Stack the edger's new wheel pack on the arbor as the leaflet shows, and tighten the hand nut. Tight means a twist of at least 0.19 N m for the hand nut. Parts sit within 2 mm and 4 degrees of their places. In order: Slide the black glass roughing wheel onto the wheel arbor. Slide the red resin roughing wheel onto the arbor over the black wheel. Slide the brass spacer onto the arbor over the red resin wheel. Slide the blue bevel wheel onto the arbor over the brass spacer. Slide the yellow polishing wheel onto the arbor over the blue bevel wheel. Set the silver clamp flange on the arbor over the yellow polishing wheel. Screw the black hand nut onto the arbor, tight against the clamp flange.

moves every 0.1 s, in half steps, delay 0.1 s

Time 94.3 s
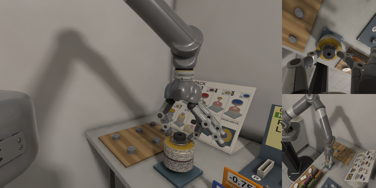C512 R533559373500600500587500451051t500462676i530624657m500536678r470624657e458427358

R501498498500400500500e530476471
R500498500500402500500
R499500502500402500500
R500500500500400500500
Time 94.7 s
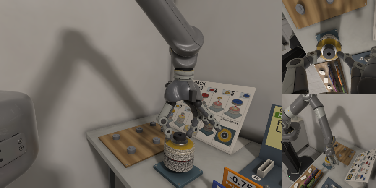C512 R533559373500600500593500536051t500462676i530624657m500536678r470625657e465421351

R501498498500400500500
R500498500500400500500
R500500500500400500500
R500500500500402500500
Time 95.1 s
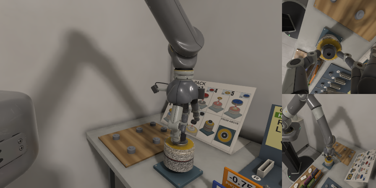C512 R533559373500600500540500592051t500462676i530625657m500536678r470625657e473416343

R501500498500402500500e525494475
R500500500499400502500
R499500502500400500500
R500500500500402500500
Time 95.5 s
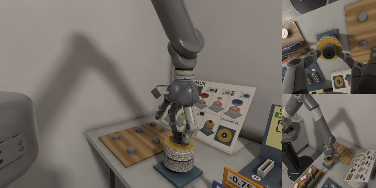C512 R532559373500600500464500593051t500462676i530625657m500536678r470625657e480414337

R499500497500402500500
R500500500500400500500
R500500500500400500500
R500498500500404500500
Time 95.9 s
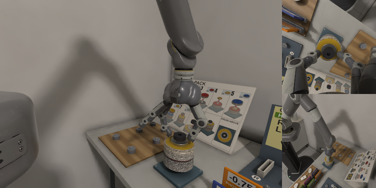C512 R532559373500600500413500549051t500462676i530625657m500536678r470625657e486413331

R500498500500420500500e519500483
R500500500500438500500
R500502500500466500500
R500500500
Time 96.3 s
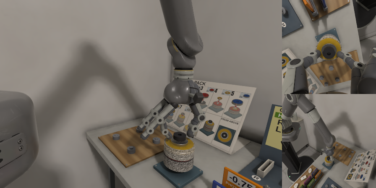C512 R533559373500600500402500478051t500462676i530625657m500536678r470625657e491413326

hold
hold
Rt500504500m500496500
R501500498500502500500m500495500
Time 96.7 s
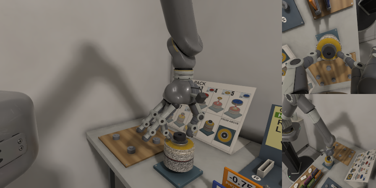C512 R533559373500600500403500474051t500462676i530625657m500536678r470625657e491413326

R500500500500504500500t500505500m500495500
R500500500500504500500t500504500m500495500
R500500500500508500500t500504500m500495500
R500500500500516500500t500504500m500495500
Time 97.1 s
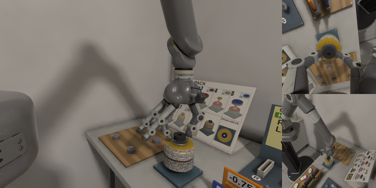C512 R533559373500600500403500476042t500466676i530625657m500531678r470625657e491413326

R500500500500530500500t500504500m500501500
R500500500500550500500t500503499i500499501m500494498r500499501
R500500500500576500500t500509497i500494505m500484495r500493506
R498500499500596500500t500514495i500493506m500475491
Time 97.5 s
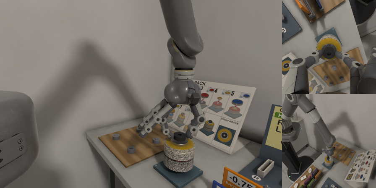C512 R533559373500600500400500494038t500468676i530625657m500530678r470625657e490413328

R498500499500604500500t500515495i500492506m500474491r500493506e469502531
R500500500500606500500t500516495i500492506r500492506
R500500500500606500500i500492506r500492506
R498500499500606500500i500492505r500492506
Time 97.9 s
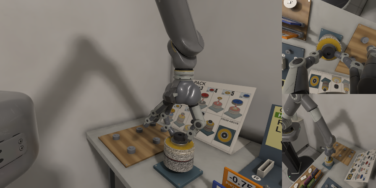C512 R533559373500600500423500563035t500469675i530617663m500527678r470618663e483414334

R498500499500606500500i500492505r500492505
R498500499500604500500i500492505r500492505e464510535
R498498499500604500500i500492505r500493504
R497500501500606500500i500492505r500493504
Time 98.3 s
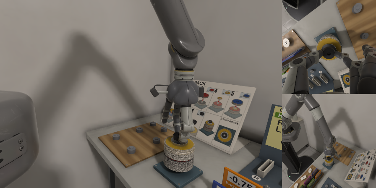C512 R533559373500600500495500600035t500469675i530608669m500527678r470608670e476415341

R497500501500606500500i500492504r500494503
R497498501500606500500
R497500501500606500500i500496502r500496502
R497500501500604500500e460526537
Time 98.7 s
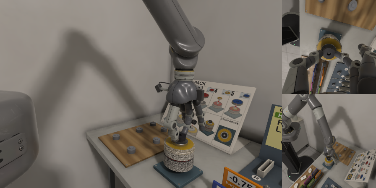C512 R533559373500600500577500564035t500469675i530597675m500527678r470599674e469419348

R497498501500604500500i500498501r500496501
R499500502500606500500
R499500502500606500500
R499498502500606500500
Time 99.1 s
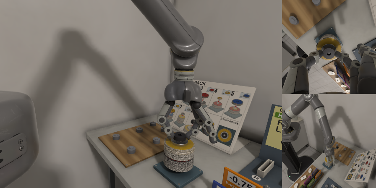C512 R533559373500600500599500487035t500469675i530595676m500528678r470595676e461424355

R499500502500606500500e461542536
R499500502500606500500
R499498502500604500500
R499500502500604500500
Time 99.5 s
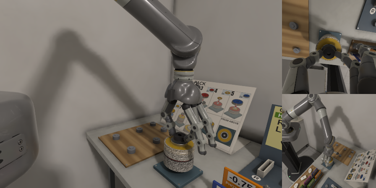C512 R533559373500600500557500418035t500470675i530595676m500528678r470595676e452433363

R501500503500606500500
R501500503500606500500
R499500502500606500500e471558527
R500500500500604500500
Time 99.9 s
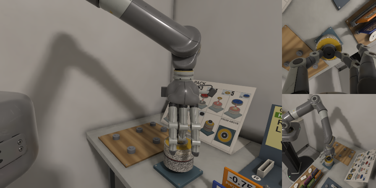C512 R533559373500600500479500402035t500470675i530595676m500528678r470595676e445443369

R500500500500594500500
R500500500500584500500
R500500500500570500500
R500498500500556500500
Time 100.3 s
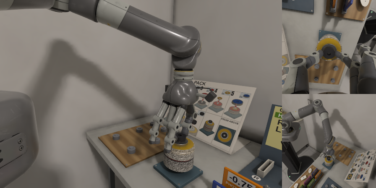C512 R533559373500600500424500435035t500470675i530595676m500528678r470595676e440455373

R501498498500544500500
R503500495500532500500
R502500492500518500500
hold
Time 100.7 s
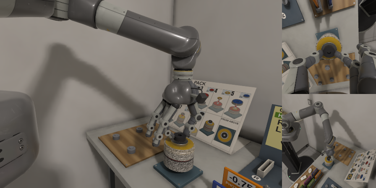C512 R532559374500600500404500472034t500470675i530595676m500527678r470595676e438459374

hold
R502498492t500512497m500481494
R502494492t500504499m500493498
R502484492t500499500m500501500
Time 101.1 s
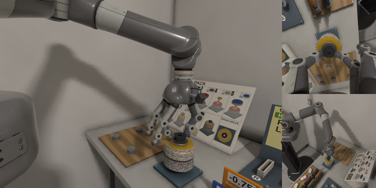C512 R532559374500600500403500474035t500469675i530595676m500528678r470595676e438460375

R502472492t500498500m500502500
R498450492506500494500t500496500m500503500
R493432492512500486500t500491500i500510495m500509500r500510495e456460484
R483420486517500482500t500483500i500517491m500517500r500519489e437452478
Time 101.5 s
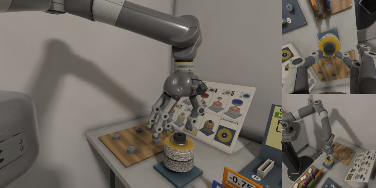C512 R533552373502600502403502475038t500468675i530595676m500529678r470595676e436455373

R476420477518500480500t500481500i500517490m500519500e431448472
R477430475518500480500i500516489r500515491e434454470
R481446480518500480500i500514490r500510493e441468471
R486462488517500482500i500512491r500509494e453482478
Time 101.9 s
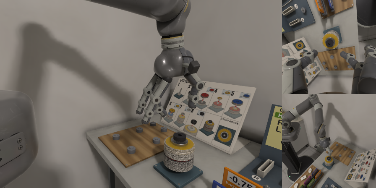C512 R528534369518597518405522477076t500450676i530615665m500549678r470616664e422444367

R492476493515500486500r500507494e467492486
R499488497i500503497
hold
Ri500501499r500503497
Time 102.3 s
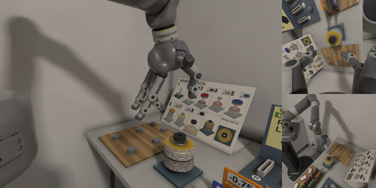C512 R527529368526593527408532479079t500448675i530623658m500550678r470621661e414441364

Ri500504496r500503497
Rr500503497
Ri500504496
Rr500503497
Rr500503497
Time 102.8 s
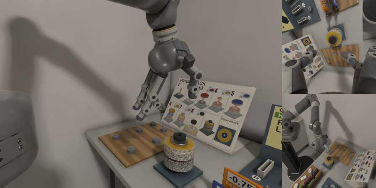C512 R527529368526593526407532479079t500448675i530622659m500550678r470618663e414441364

Rr500503497
hold
Rr500505496
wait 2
Rr500505496
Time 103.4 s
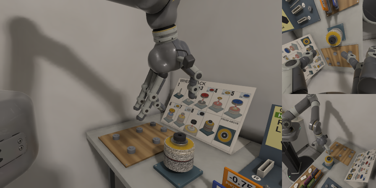C512 R527529368526593526407532479079t500448675i530622659m500550678r470618663e414441364

Rr500505496
hold
hold
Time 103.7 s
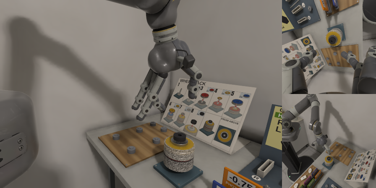C512 R527529368526593526407532479079t500448675i530622659m500550678r470622659e414441364

Rr500502498
done
